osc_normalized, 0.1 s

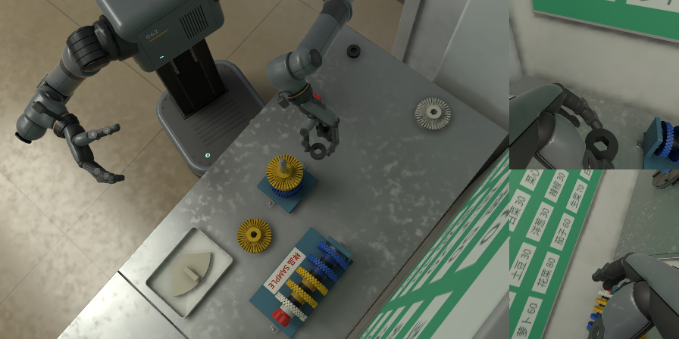R 380 -306 390, 64 77 6, 74 -59 -34, 96, tips 17 -13 122, 29 106 124, 6 107 125, -18 107 121. L 610 120 240, 47 -47 -75, -64 -76 9, 24, tips 18 -17 123, 26 -70 125, 6 -45 63, -14 -43 56. Base. Camera 978 -137 1534, -31 7 -95, 55 82 -12

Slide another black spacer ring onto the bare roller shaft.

[0.000, 0.000, 0.000, 0.000, 0.000, 0.000, -1.00, 0.000, 0.000, 0.000, 0.000, 0.000, 0.000, 0.000, 0.000, 0.000, 0.000, 0.000, 0.000, -0.049, -0.124, 0.043, 0.007, 0.005, -0.028, 0.81, 0.000, 0.000, 0.000, 0.000, 0.000, 0.000, 0.000, 0.000, 0.000, 0.000, 0.000, 0.000, 0.000, 0.000, 0.000]
